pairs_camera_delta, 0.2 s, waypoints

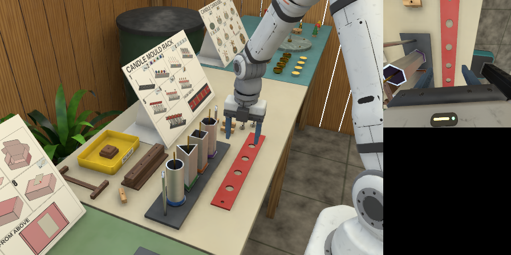R 148 27 1000, 0 84 54, 94 18 -27, 72. Base. Camera 686, 1 -84 -55

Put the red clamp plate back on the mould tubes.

position x=+6 y=+38 z=+25 rotation rx=+0.2 ry=+4.2 rz=+2.3 | base forward=+0 left=+0 turn_left=+0.0
